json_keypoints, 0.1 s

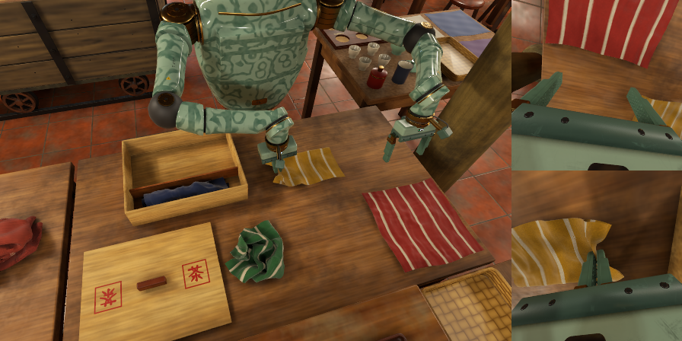R 454 -27 31, 1 9 -100, 0 -100 -9, 4. L 561 343 112, 18 -1 -98, -1 -100 0, 110. Base. Camera 1003 -285 813, -57 19 -80, 28 96 3
{"right": {"points": [452.7, -38.5, 150.7, 453.8, -15.3, 32.4, 453.7, -39.0, 30.1]}, "left": {"points": [539.1, 343.9, 230.1, 560.0, 278.2, 112.4, 561.5, 408.2, 111.9]}, "base": [0.0, 0.0, 0.000]}

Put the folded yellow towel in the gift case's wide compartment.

{"right": {"points": [452.3, -33.3, 169.6, 453.9, -13.6, 50.7, 453.7, -34.7, 49.1]}, "left": {"points": [539.2, 343.9, 230.0, 560.1, 278.2, 112.3, 561.6, 408.2, 111.8]}}
